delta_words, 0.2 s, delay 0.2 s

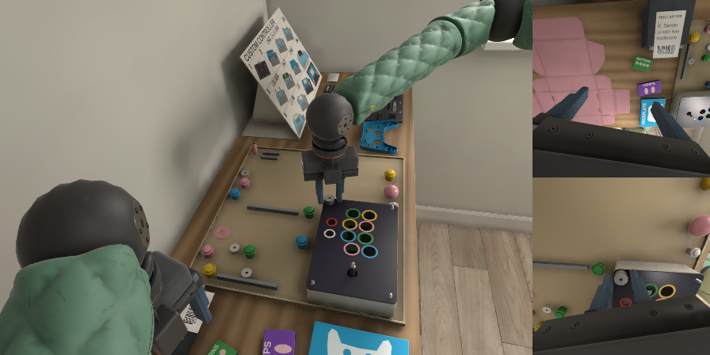R 77 576 589, 0 100 0, 100 0 2, 31. L -157 404 177, 0 100 0, 53 0 85, 110. Base. Camera 1447, -7 65 76, 99 11 0

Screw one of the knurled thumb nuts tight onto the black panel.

R left 1 down 1 near 1 ccw 50 L left 1 down 1 B500500500
